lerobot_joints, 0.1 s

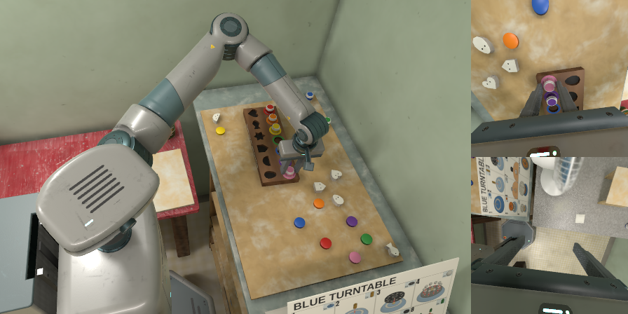R joints 14 134 11 97 138 -107 13, 344 -496 1340, 0 0 -100, 0 -100 0, 128. L joints 112 43 -122 112 -85 77 -30, 565 284 919, 1 15 -99, -100 7 0, 37. Torso joints 666. Base. Camera 167 -302 1888, 19 56 -81, 97 -24 6
{"right_j1.pos": 14.1, "right_j2.pos": 133.7, "right_j3.pos": 10.8, "right_j4.pos": 97.1, "right_j5.pos": 137.9, "right_j6.pos": -106.5, "right_j7.pos": 13.1, "right_grip.pos": 100, "left_j1.pos": 112.2, "left_j2.pos": 42.9, "left_j3.pos": -122.1, "left_j4.pos": 111.8, "left_j5.pos": -85.2, "left_j6.pos": 76.7, "left_j7.pos": -30.0, "left_grip.pos": 29, "t1.pos": 666.5, "forward.pos": 0.0, "left.pos": 0.0, "turn_left.pos": 0.0}

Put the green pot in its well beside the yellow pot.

{"right_j1.pos": 14.2, "right_j2.pos": 133.7, "right_j3.pos": 10.8, "right_j4.pos": 97.1, "right_j5.pos": 137.9, "right_j6.pos": -106.5, "right_j7.pos": 13.1, "right_grip.pos": 100, "left_j1.pos": 113.0, "left_j2.pos": 46.7, "left_j3.pos": -119.8, "left_j4.pos": 111.2, "left_j5.pos": -81.5, "left_j6.pos": 75.4, "left_j7.pos": -34.6, "left_grip.pos": 29, "t1.pos": 666.5, "forward.pos": 0.1, "left.pos": 0.0, "turn_left.pos": 0.0}
